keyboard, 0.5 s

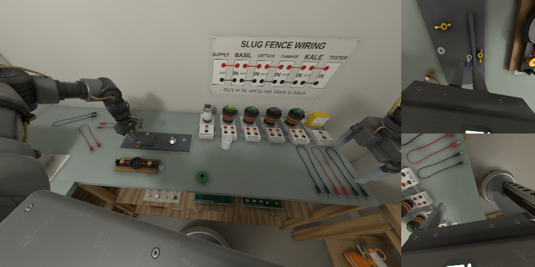R 436 345 202, 0 100 0, -18 0 -98, 110. L -364 563 474, 0 100 0, -42 0 -91, 20. Base. Camera 615, 0 75 66, 100 0 0

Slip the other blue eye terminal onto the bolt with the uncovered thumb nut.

L> a13 f29 w8 x6
